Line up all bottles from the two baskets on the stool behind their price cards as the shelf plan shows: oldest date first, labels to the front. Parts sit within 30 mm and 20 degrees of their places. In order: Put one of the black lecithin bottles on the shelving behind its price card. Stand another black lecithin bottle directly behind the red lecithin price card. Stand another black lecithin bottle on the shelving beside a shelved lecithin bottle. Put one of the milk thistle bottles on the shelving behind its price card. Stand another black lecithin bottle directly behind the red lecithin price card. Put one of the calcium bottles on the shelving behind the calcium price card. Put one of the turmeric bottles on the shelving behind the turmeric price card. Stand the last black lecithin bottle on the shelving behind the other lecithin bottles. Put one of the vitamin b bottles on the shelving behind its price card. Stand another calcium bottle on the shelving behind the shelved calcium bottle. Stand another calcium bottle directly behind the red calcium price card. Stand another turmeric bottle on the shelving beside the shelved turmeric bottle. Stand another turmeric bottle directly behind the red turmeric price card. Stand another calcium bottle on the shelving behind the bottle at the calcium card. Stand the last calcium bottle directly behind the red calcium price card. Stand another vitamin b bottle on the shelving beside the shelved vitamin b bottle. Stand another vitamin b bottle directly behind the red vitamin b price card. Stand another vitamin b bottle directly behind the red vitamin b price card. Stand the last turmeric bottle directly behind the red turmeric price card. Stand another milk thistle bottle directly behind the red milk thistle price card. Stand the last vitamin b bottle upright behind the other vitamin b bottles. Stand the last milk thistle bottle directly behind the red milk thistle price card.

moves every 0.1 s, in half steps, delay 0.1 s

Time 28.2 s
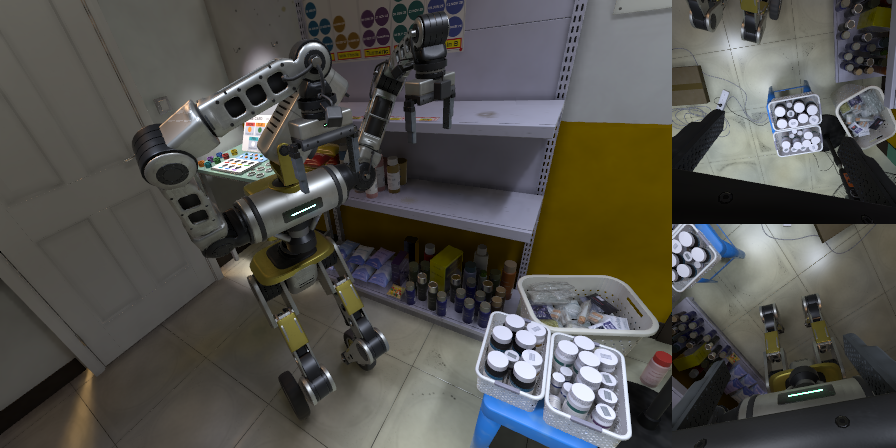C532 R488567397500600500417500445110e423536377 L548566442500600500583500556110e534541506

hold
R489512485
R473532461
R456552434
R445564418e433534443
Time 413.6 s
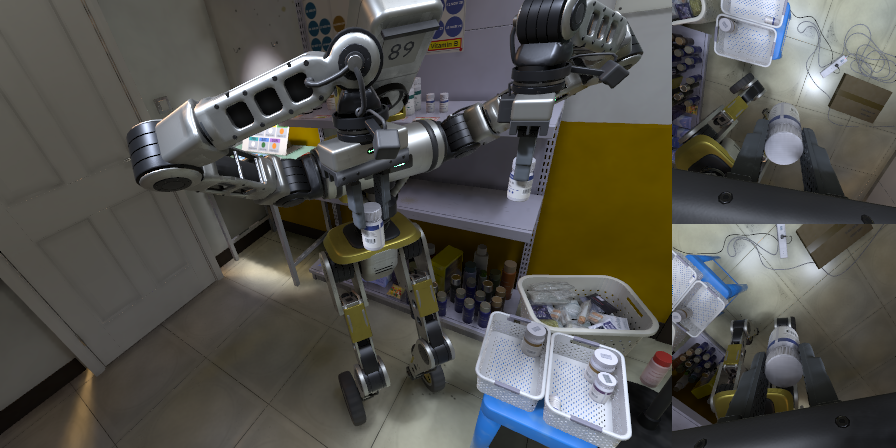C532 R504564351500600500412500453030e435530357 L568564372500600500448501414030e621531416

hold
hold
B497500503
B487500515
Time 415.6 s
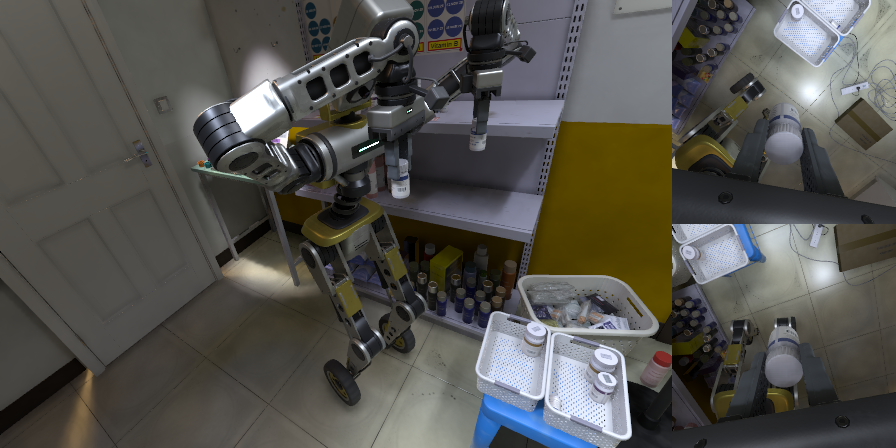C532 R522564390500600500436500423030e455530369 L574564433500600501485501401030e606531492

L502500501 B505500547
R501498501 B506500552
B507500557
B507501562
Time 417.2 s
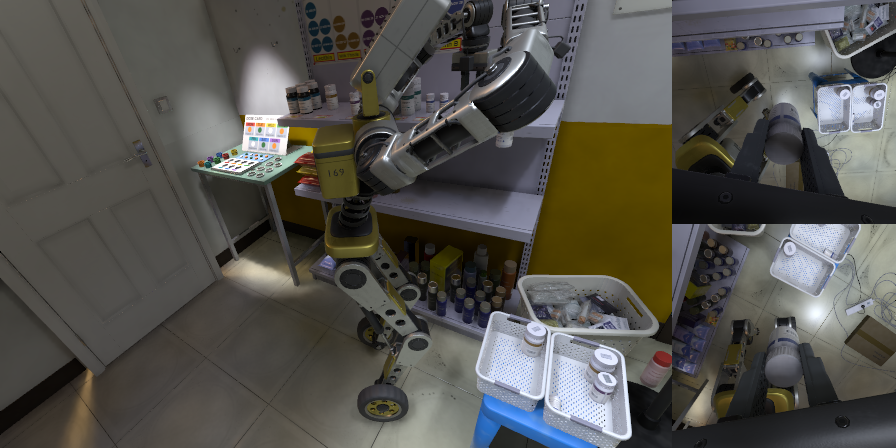C532 R592564438500600500519500402030e566530374 L591564505500600500567501425030e564531568

B509501585
B509501583
B509501581
B509500578
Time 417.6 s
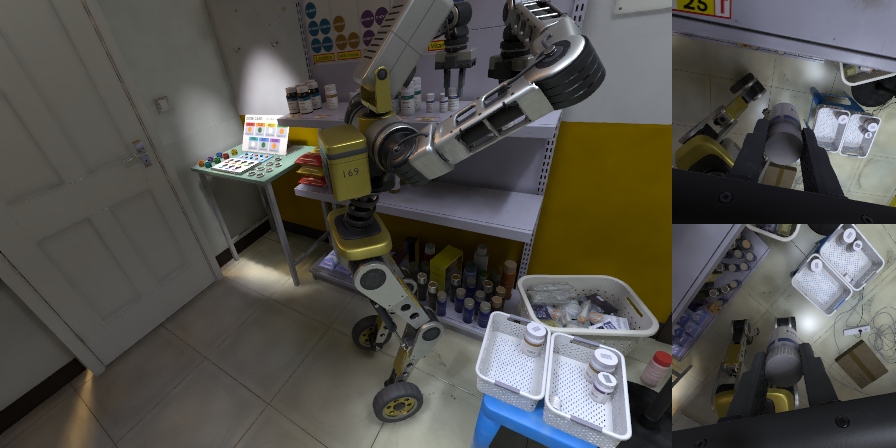C532 R601564461500600500542500409030e592530393 L584564526500600500583500444030e542531580

B509500575
B509501572
B508501568
R500500500 B507500564
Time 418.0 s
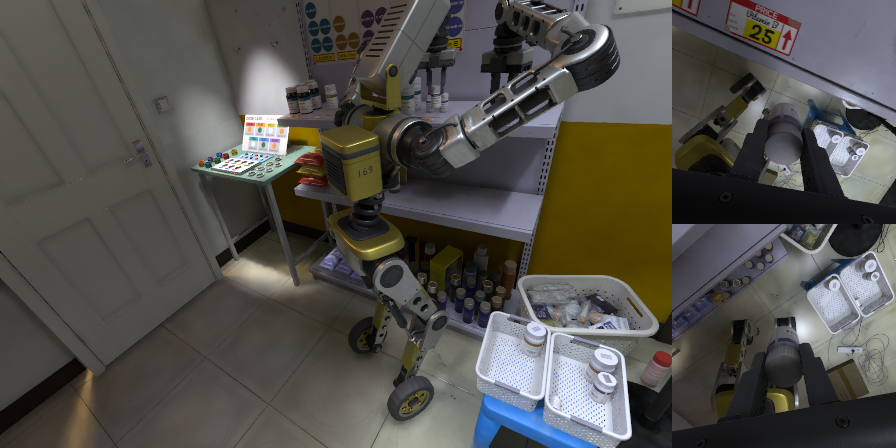C532 R605564482500600500561500421030e611530414 L573564542500600500593501463030e521531586

B506500560
B506500555
B506500549
B506500544
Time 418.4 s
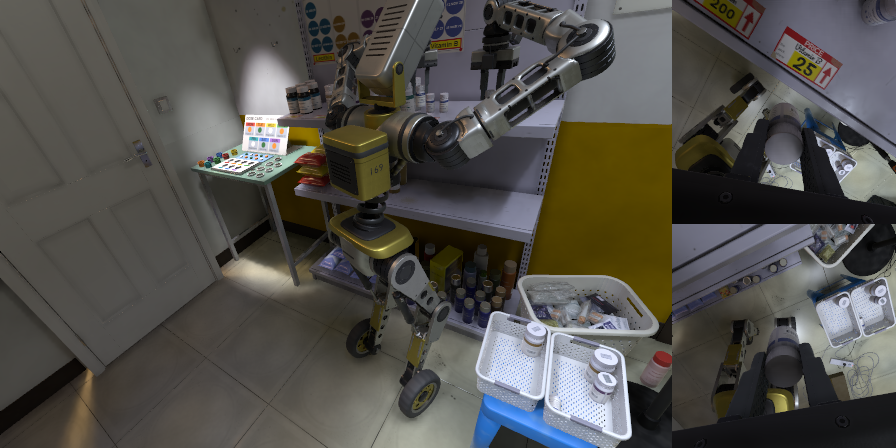C532 R604564499500600500573500432030e622530432 L563564552500600500598500479030e504531587

B505501538
B504501533
B503500526
B502500520
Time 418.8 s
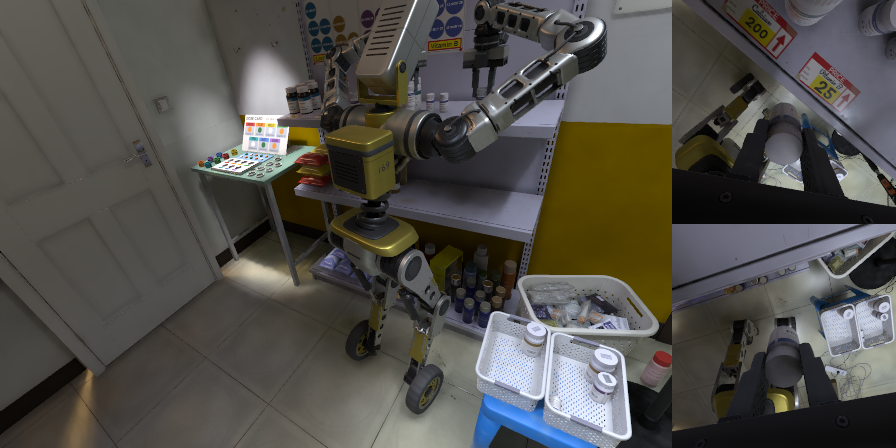C532 R602564509500600500580500440030e627530444 L556564558500600500599500489030e494531586

B501500514
R500500497 L501500499 B501500508
hold
hold
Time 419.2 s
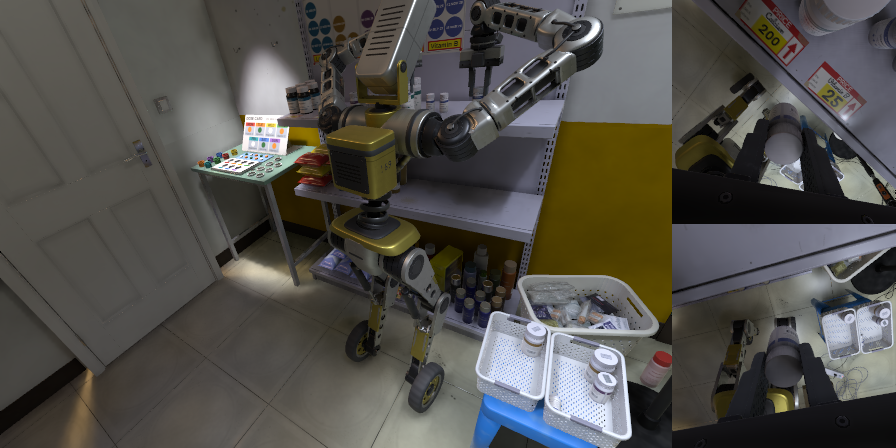C532 R602564511500600500581500442030e628530447 L555564559499600500600501492030e492531586

hold
hold
hold
hold
R492506534500504500500 L500500500500474500500
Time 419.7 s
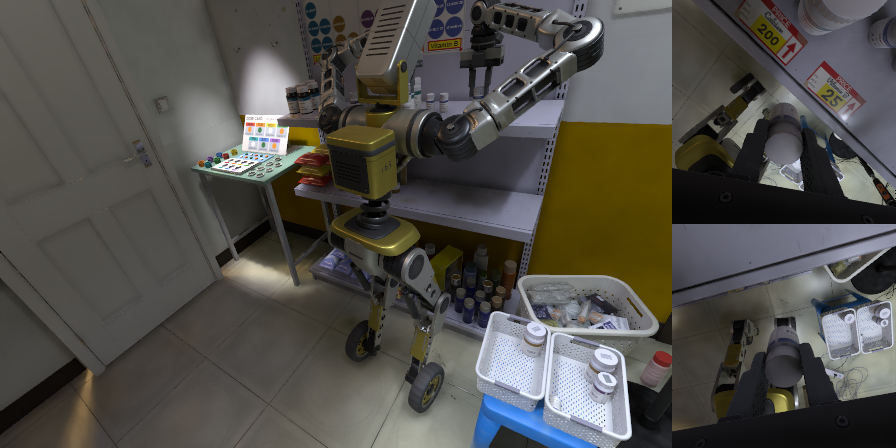C532 R602564511500600500581500442030e628530447 L555564559499600500600501492030e492531586

R483510573500508500500 L500500500500448500500
R476516604500510500500 L500500503500438500500
R472518620501512499500 L499500501500438500500
R472520625501512499500e455494611 L500498500500438500500
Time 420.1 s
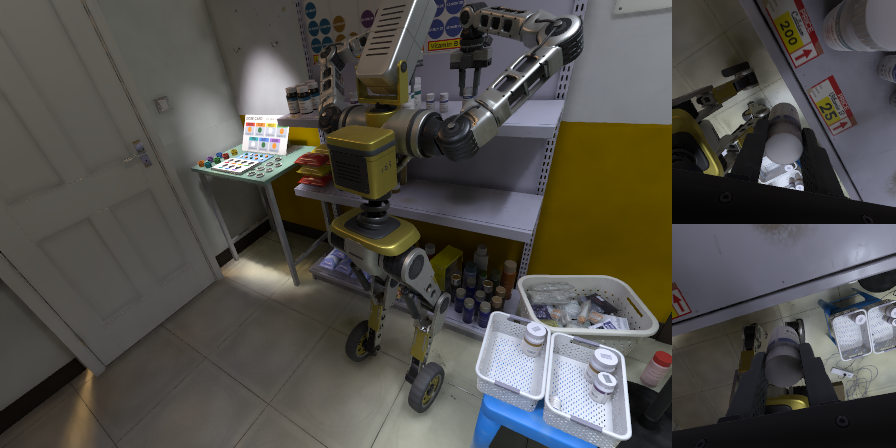C532 R597567530500600499577499436030e623529465 L555564559499600500594501533030e491529585

R469520628503512500500e445500610 L500500500500438500500e485474481
R471524627503512500500e439510610 L500500500500438500500e479464472
R472528622503512500500e433522608 L499500499501442499500e479460467
R477534602e440528589 L500500500501464499500
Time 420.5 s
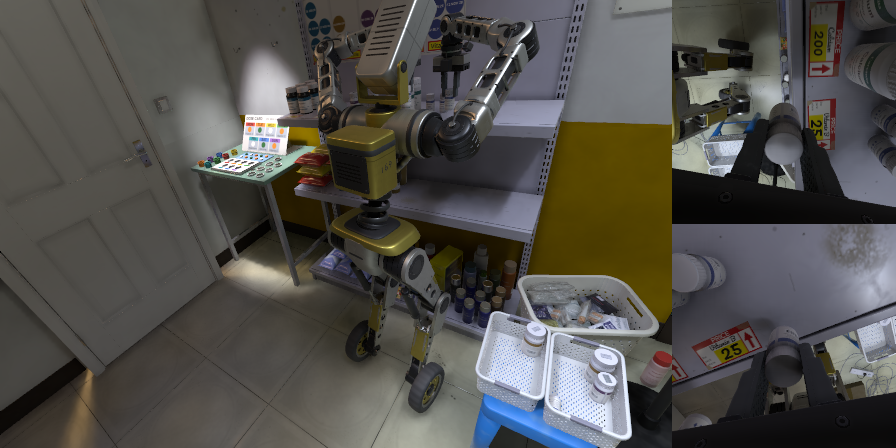C532 R590572557500600499571500430030e609531489 L555564559499600500570500571030e487522579

R482538577 L500498500500486500500
R491536547
R496532521500502497500
R500516506
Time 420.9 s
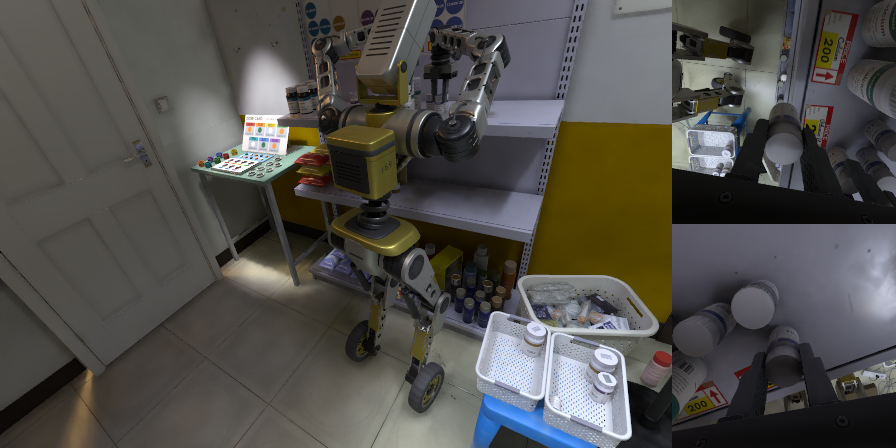C532 R587580568500600500570500429030e603536499 L555564559499600500565500576030e487521578

hold
R500502500
hold
R500502500499500501510
R500502500499500501509
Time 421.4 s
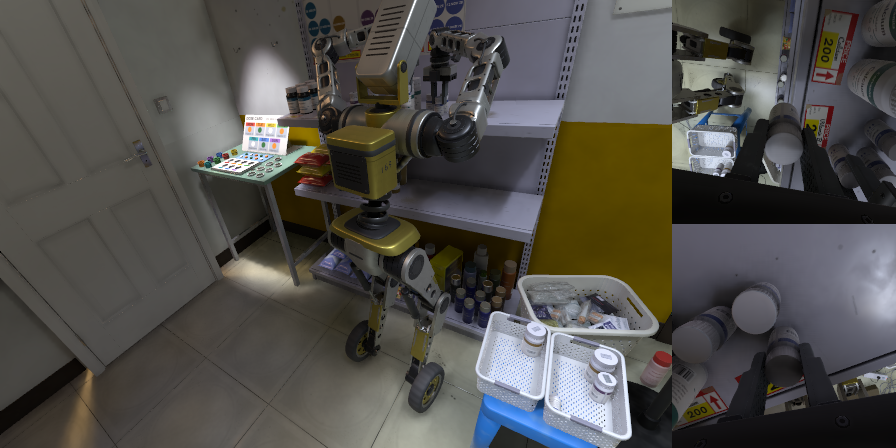C532 R587580568500600500570500429031e603537499 L555564559499600500566500575030e487521578

R500502500
hold
R500494500 L500500500500504500500
R500466500 L500500500500530500500
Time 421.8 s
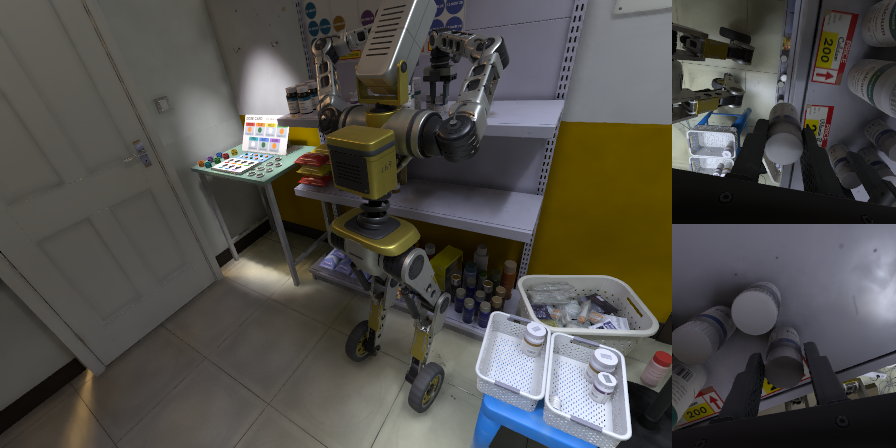C532 R587581568500600499570500429039e602537499 L555564559499600500566500575030e487521578

R500436500 L500500500500558500500
R501424493 L500500500500570500500
R502428483 L501502499500572500500e507512510
R509442459e509464467 L500504497501574501500
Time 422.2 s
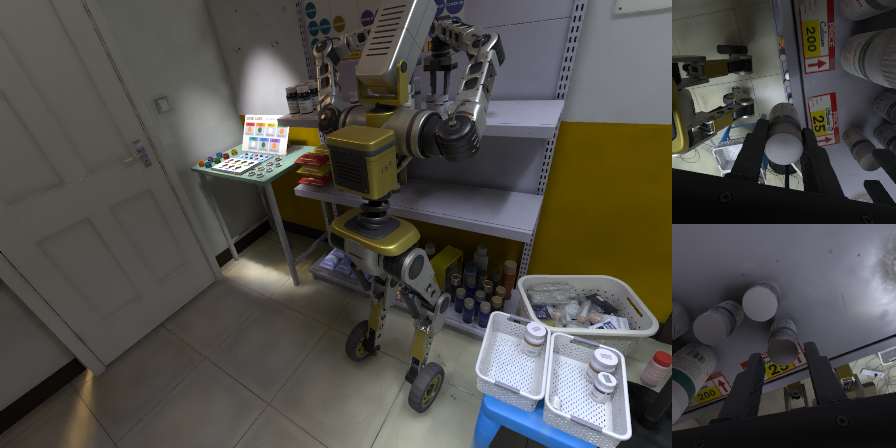C532 R587568567500600500571500429039e599532498 L555564559501600499590500544030e487525581

R515460432e538464442 L500502497503574503500
R523480406e564472418 L501500499501572501500
R528494389e574482399 L501500499500572500500
R530504382499500501500e572492389 L500500500500572500500
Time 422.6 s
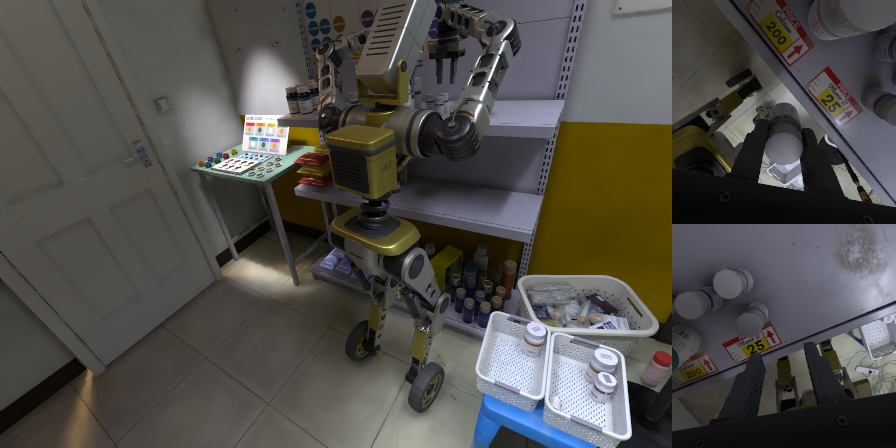C532 R592561552500600500570500429039e611526482 L555564559499600500600501491030e490527584

R527508379e564500389 L500500500500572500500
R527510379e555508390 L500498500500572500500
R528512383e545516391 L500500500500572500500
R526514392e534520400 L500500500500572500500e504508504
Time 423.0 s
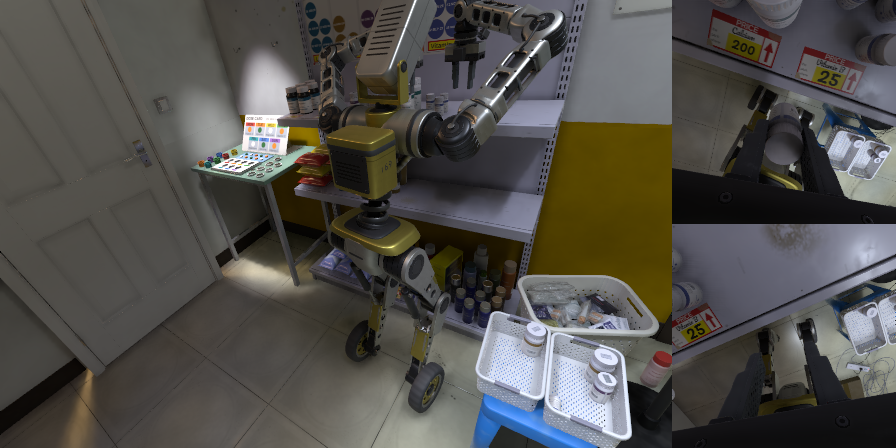C532 R598563527500600501570501429039e624527458 L555564559500600500581501441030e492531586

R522512407 L500500500500566500500e500498500
R513506446 L500500500500542500500
R504502482
hold
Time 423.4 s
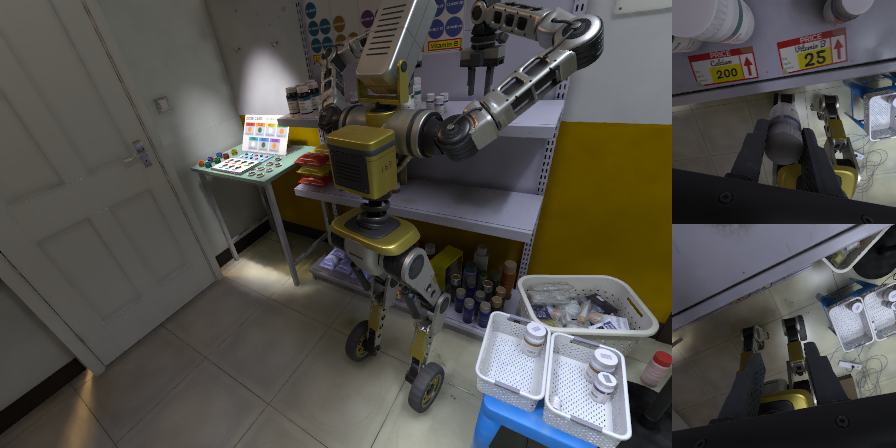C532 R602564511500600500570501429039e627530446 L555564559500600500552501415030e492531586

L499500501
L503500503
L526510519500496500500
L553522537500490500500
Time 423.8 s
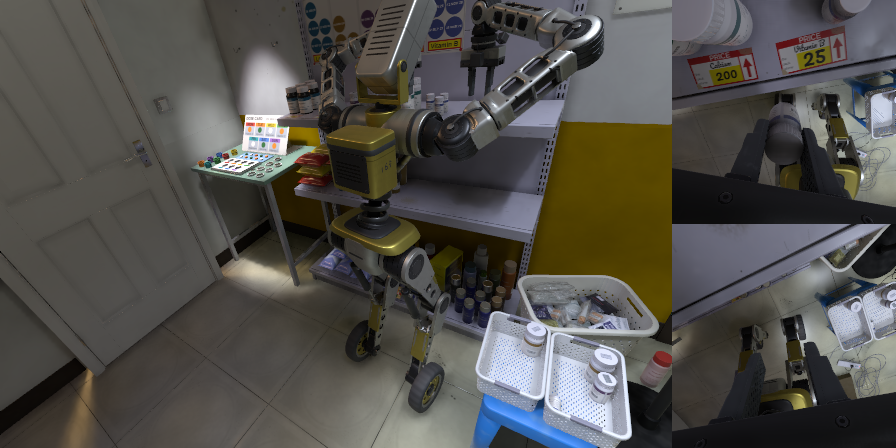C532 R602564511500600500570500429039e627530447 L556564560500600500553500415030e493532586

L578536555500486500500
L586544563500486500500e555516497
L574550553500490500500
L553548540
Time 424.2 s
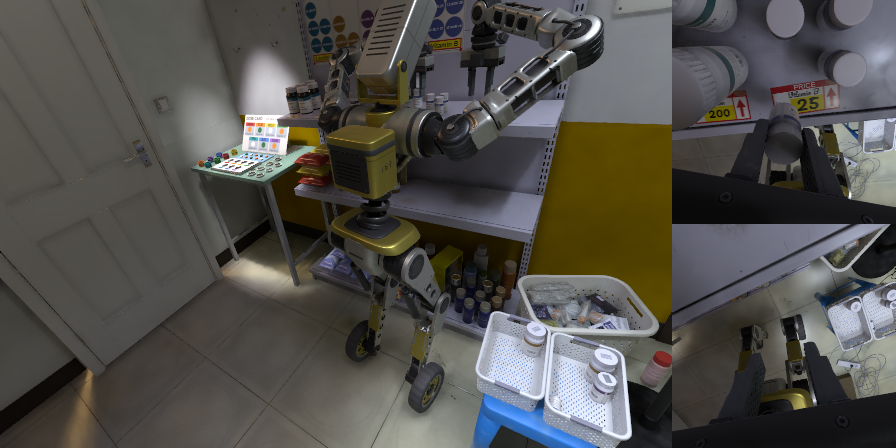C532 R602565511500600500570500429039e627530447 L569571570499600499559500420030e502534586

L530540523
L513532510
L504518501
hold
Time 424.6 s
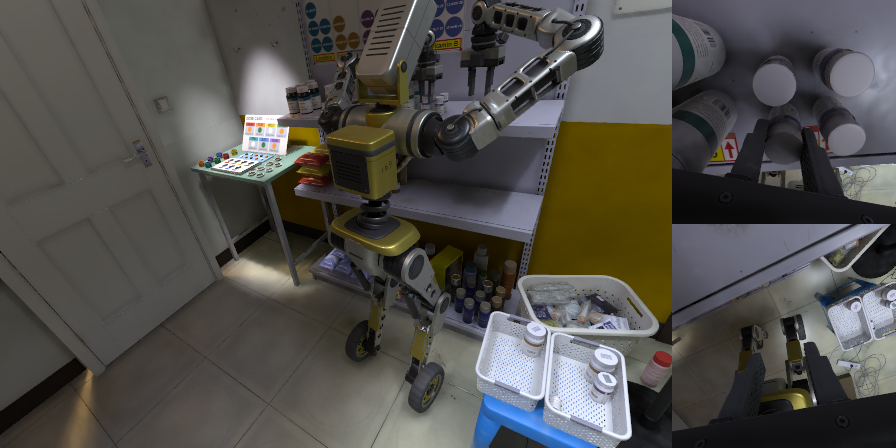C532 R602564511500600500570500429039e627530447 L577581576499600500561500421030e507538587

hold
L500500500500500500510
L500500500500500500509
hold
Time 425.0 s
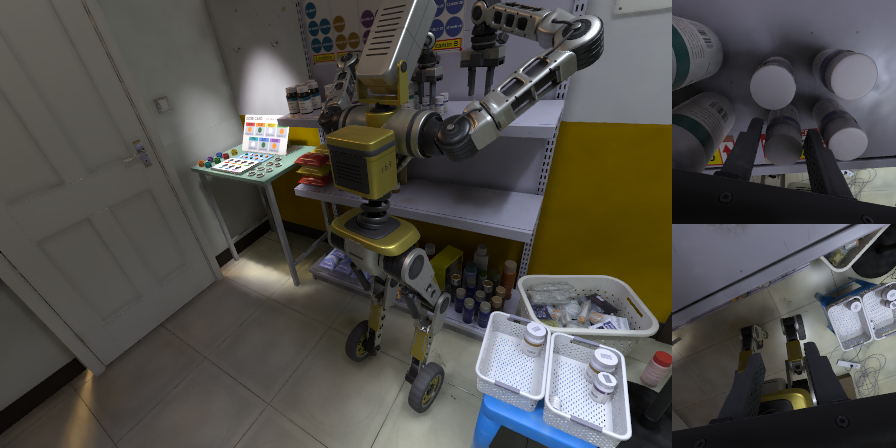C532 R602565511499600500570500429039e627530447 L577581576499600500561500421040e507538587

L500500500
L499496499
L487474490500500497500
L468450478
R499500499 L438440458
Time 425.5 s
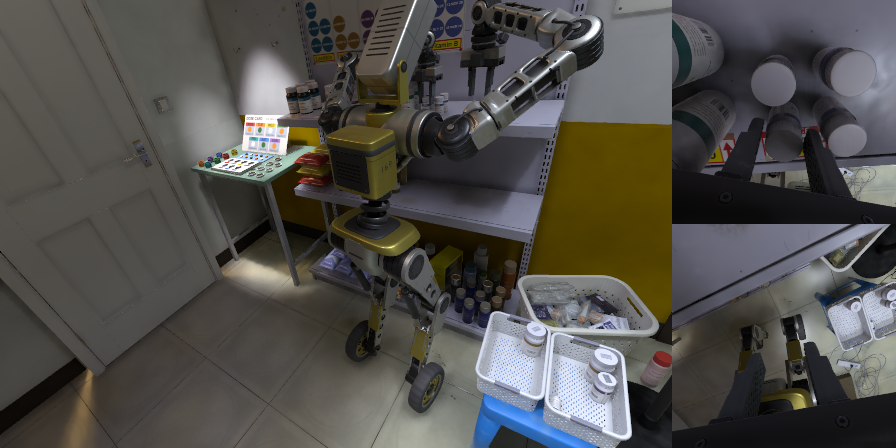C532 R602565511499600500570500429039e627530447 L575577574500600500561500421039e504536587

L415442441
L409452436
L418464444e445480494
L451482467e466486495
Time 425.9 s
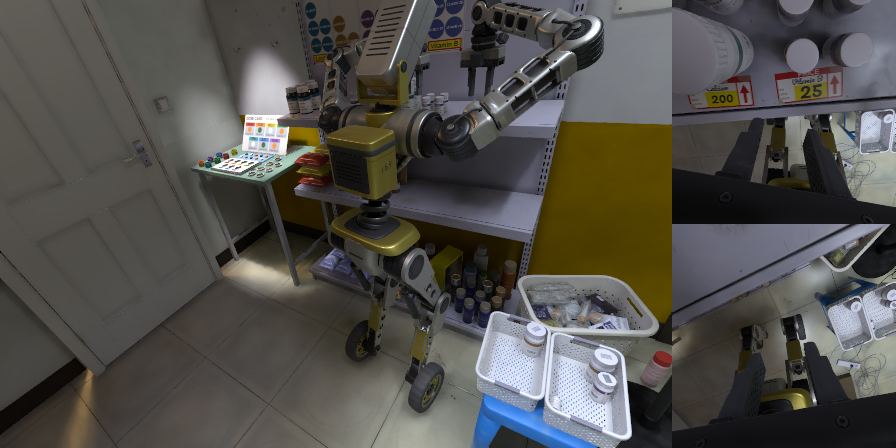C532 R602565511499600500570500429039e627530446 L558566562501600500561500421039e492531586

hold
L499502499
hold
B500500501
